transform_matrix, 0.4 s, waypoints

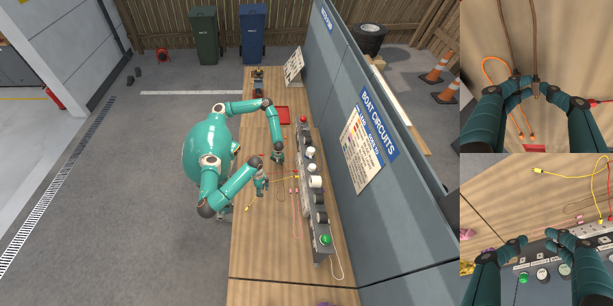R 340 -369 1154, 21 -9 -97, 33 94 -1, 27, tips 0 -22 145, 12 21 146, -12 21 146. L 468 65 844, 7 19 -98, -99 14 -4, 9, tips 0 12 144, 12 -14 146, -12 -13 146. Base. Camera 278 -928 2197, -11 61 -78, 99 8 -7
right matrix: -0.920 0.328 0.212 0.340 0.317 0.944 -0.086 -0.369 -0.228 -0.012 -0.973 1.154; gripper: 0.027; thumb: 0.000 -0.022 0.145; index: 0.012 0.021 0.146; middle: -0.012 0.021 0.146
left matrix: -0.133 -0.989 0.071 0.468 -0.971 0.144 0.188 0.065 -0.197 -0.044 -0.980 0.844; gripper: 0.009; thumb: 0.000 0.012 0.144; index: 0.012 -0.014 0.146; middle: -0.012 -0.013 0.146
base: 0.000 0.000 0.000

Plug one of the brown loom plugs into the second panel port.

right matrix: -0.921 0.328 0.210 0.340 0.317 0.944 -0.086 -0.369 -0.227 -0.013 -0.974 1.153; thumb: 0.000 -0.023 0.144; index: 0.012 0.022 0.146; middle: -0.012 0.022 0.146
left matrix: -0.666 -0.726 0.172 0.491 -0.722 0.685 0.099 0.048 -0.190 -0.058 -0.980 0.887; gripper: 0.000; thumb: 0.000 -0.008 0.135; index: 0.012 0.003 0.139; middle: -0.012 0.005 0.138
